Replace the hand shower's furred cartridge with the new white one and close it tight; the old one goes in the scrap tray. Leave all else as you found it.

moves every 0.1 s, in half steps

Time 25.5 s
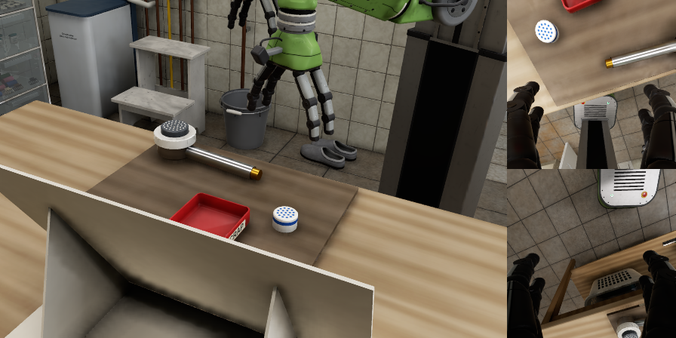C530 R506587563500600500568500427126t518426647i518574647m482574647r482426647e572552593 L519594458500600500432500573126t518574647i518426647m482426647r482574647e586548493

R502498500 L502498500
B503499503
B511495510
R502500500 L502500500 B522490519
B532486528
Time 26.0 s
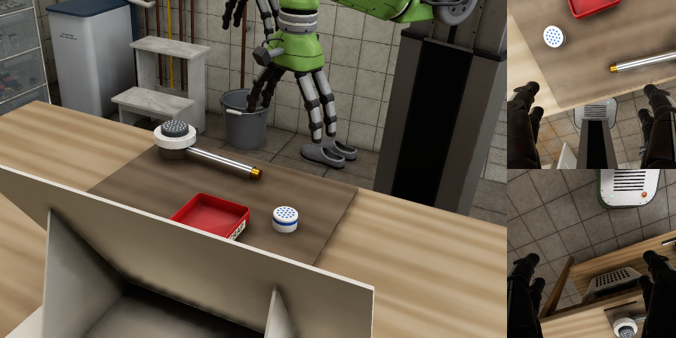C530 R501587558499600500571500429126t518426647i518574647m482574647r482426647e567552590 L519594452500600500429500571126t518574647i518426647m482426647r482574647e583548490

B541482536
B548480542
B552478546
B552478547
B551478546
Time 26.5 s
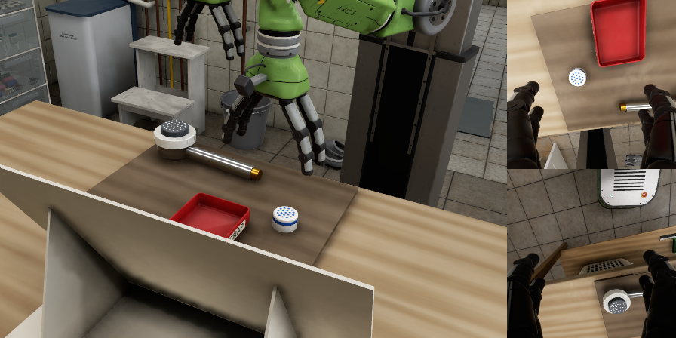C530 R477588528500600500581500441126t518426647i518574647m482574647r482426647e540552571 L511595427501600500419500558126t518574647i518426647m482426647r482574647e571548476

B547481541
B541483536
B532487529
B521491520
L506494506 B510495509
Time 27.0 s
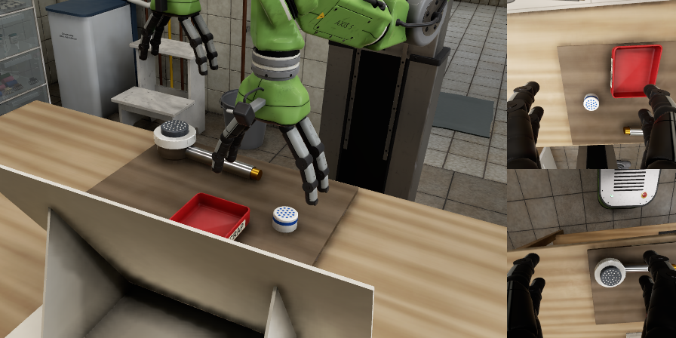C530 R465588506500600500587500450126t518426647i518574647m482574647r482426647e522552555 L509595409500600500413500550126t518574647i518426647m482426647r482574647e564549463

hold
hold
hold
hold
hold
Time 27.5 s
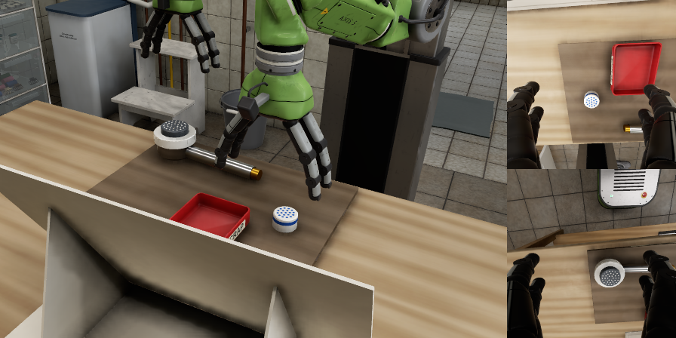C530 R466587507500600500587500450126t518426647i518574647m482574647r482426647e521552554 L510594410500600500413500550126t518574647i518426647m482426647r482574647e564548463

hold
hold
hold
hold
R497510486500530500500t500501500i500499500m500499500r500501500e485506489 L501504520500486500500t500495500i500505500m500505500r500495500
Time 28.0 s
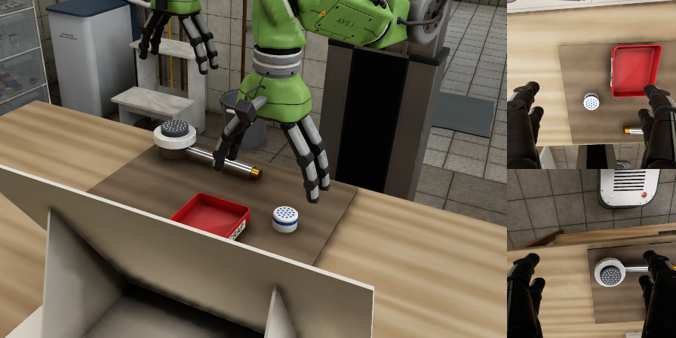C530 R466587506500600500587500450126t518426647i518574647m482574647r482426647e521552554 L510594409500600500413500550126t518574647i518426647m482426647r482574647e563548463

R488524464500564500500e475514477 L492514538502468498500t500490500i500510500m500510500r500490500e498508506
R482536449500590500500e469516469 L483526565506446496500t500488500i500512500m500512500r500488500e496506510
R484538445500604502500e471516469 L476532585506428496500t500490500i500511500m500511500r500489500e498520540
R492538450500612502500e477524473 L475534603504416494500t500493500i500511500m500511500r500489500e501522528
R502532460498614502500e483532479 L475528613504410492500t500495500i500511500m500511500r500489500e496526548
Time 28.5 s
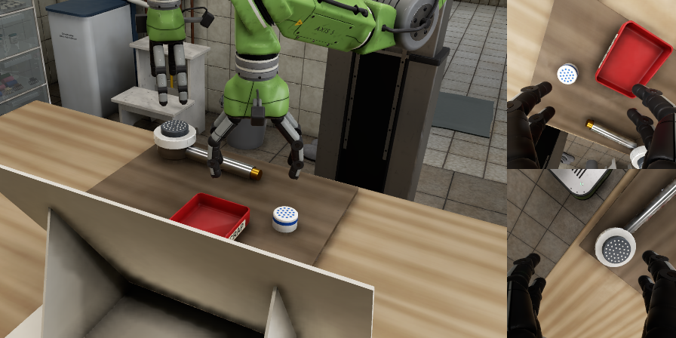C530 R462597493500600501516501401126t518427647i518573647m482573647r482427647e514556547 L504602430503600505400504492099t518558647i518444647m482444647r482556647e563553471

R513522469496614502500 L473518615504406490500t500495500i500509500m500509500r500491500e494516546
R519520475498614502500 L475518613505406488500t500494500i500504500m500504500r500496500e492514542
R517516475498614500500 L475518609503410488500t500493500i500503500m500503500r500497500e492508536
R515518473498612500500 L476522601503416488500t500497501i500511500m500511500r500489500e492508534
R511514473498602500500 L479518577504434490500t500502500i500501500m500501500r500499500e493504526
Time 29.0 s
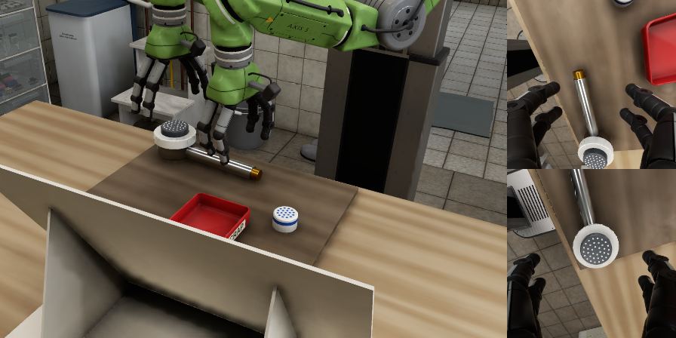C530 R465603486500600500424500434126t518427647i518573647m482573647r482427647e512563544 L497607458507599511436513424080t518551647i518455647m482455647r482545647e562557483

R509512478500584500500e496510490 L488514553502454492500t500499500e493504514
R507506488500550500500e496506492 L495506526502476496500e496500506
R506500498 L500500510
hold
hold
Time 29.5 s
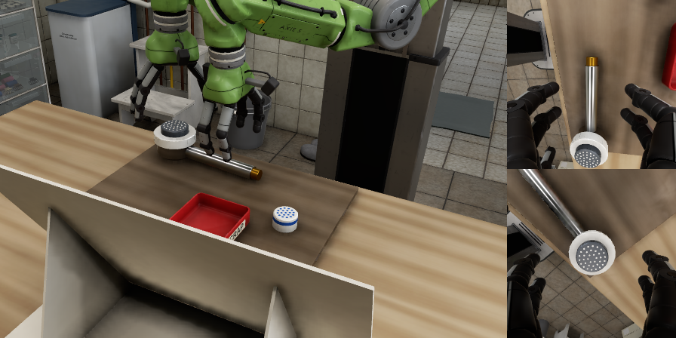C530 R466604484500600500408500460126t518427647i518573647m482573647r482427647e511565542 L496609463508599513449516415083t518550647i518451647m482451647r482549647e561558485

hold
hold
R502498500 L504498500
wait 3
R504506500500508500500t500505500i500495500m500495500r500505500 L506506504500498500500t500494500i500505500m500505500r500495500
R504514500500518500500t500511500i500489500m500489500r500511500 L508518506500496500500t500489500i500511500m500511500r500489500
